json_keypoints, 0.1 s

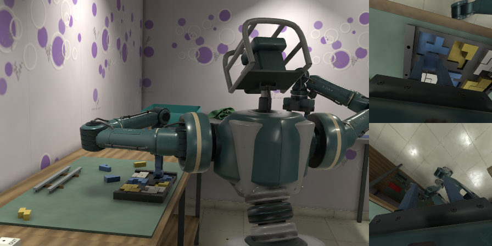R 341 -271 221, -1 0 -100, -78 -62 0, 57. L 378 265 59, -1 0 -100, -94 34 1, 28. Base. Camera -1118 485 499, 96 -20 -17, -20 -98 3
{"right": {"points": [342.2, -271.2, 340.8, 371.6, -246.9, 220.7, 311.3, -295.2, 221.0]}, "left": {"points": [378.5, 265.3, 178.7, 355.1, 273.4, 58.8, 400.3, 256.9, 58.5]}, "base": [0.0, 0.0, 0.000]}

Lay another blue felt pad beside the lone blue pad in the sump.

{"left": {"points": [377.0, 264.8, 173.8, 356.2, 271.4, 53.7, 397.6, 256.3, 53.8]}, "base": [0.1, 0.0, 0.000]}
